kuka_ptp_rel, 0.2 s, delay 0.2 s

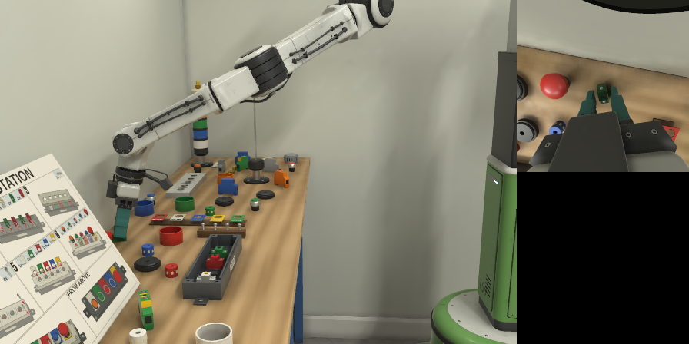R joints -51 68 105 43 -80 -51 -19, 918 258 28, 23 8 -97, 36 -93 1, 29. Torso joints 540. Base. Camera 435 1451 459, 12 -97 -23, -99 -12 -3

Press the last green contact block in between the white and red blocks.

PTP_REL {A1 0.04, A2 -0.02, A3 -0.08, A4 -0.16, A5 -0.08, A6 -0.05, A7 0.17}
GRIP(0.0)
